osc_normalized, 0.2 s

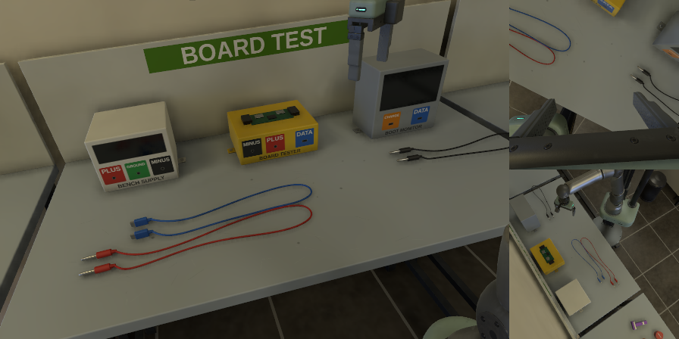R 390 -289 1150, 0 0 -100, 0 -100 0, 110. Base. Camera 117 344 1377, 57 -60 -57, -76 -64 -8

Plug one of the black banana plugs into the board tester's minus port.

[-0.045, -0.149, -0.117, 0.003, -0.028, 0.049, -1.00, 0.000, 0.000, 0.000]
